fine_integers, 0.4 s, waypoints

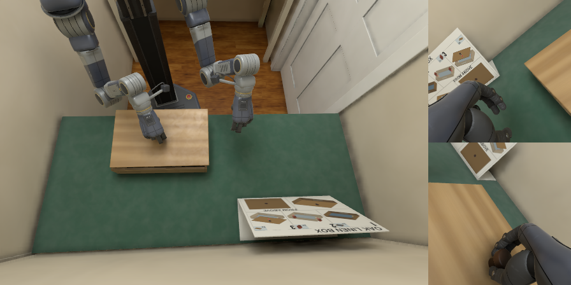R 478 -56 924, 5 -3 -100, 99 14 4, 14, tips 15 31 124, 24 60 125, 6 60 126, -10 43 56, -22 42 51. L 540 247 983, -1 0 -100, -96 29 1, 30, tips 15 -24 124, 24 -69 126, 6 -69 125, -10 -40 66, -21 -39 59. Base. Camera 831 24 1735, -30 15 -94, 32 95 5
47792,-5552,92354,20292,23285,152,1426,1517,3074,12439,2393,5988,12524,606,6011,12568,-1007,4319,5587,-2164,4160,5096,53951,24690,98260,18691,-25188,-44,3032,1502,-2403,12442,2372,-6928,12579,623,-6942,12547,-962,-4008,6591,-2146,-3908,5946,0,0,0

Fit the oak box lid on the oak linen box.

47849,-5565,92316,20289,23279,165,0,1542,4677,11939,2235,5091,12231,574,5222,12240,-1021,4348,5564,-2131,4168,5179,53935,24699,98266,18692,-25188,-42,3063,1527,-2404,12405,2356,-6963,12620,593,-6928,12524,-967,-4054,6564,-2101,-3915,5923,-3,18,-2
